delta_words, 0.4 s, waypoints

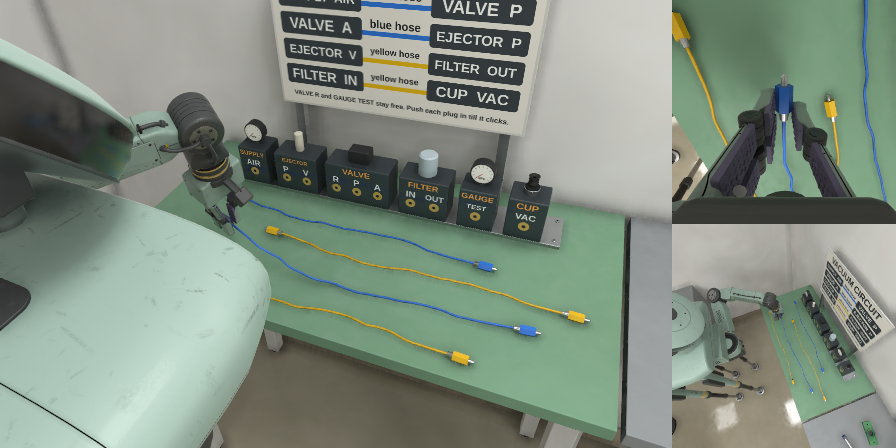R -238 612 753, -3 97 26, 67 -18 72, 14. Base. Camera 699, -4 65 76, 100 6 0

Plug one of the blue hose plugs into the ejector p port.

R right 31 away 59 tipaway 7 cw 26 tipleft 7 close 14
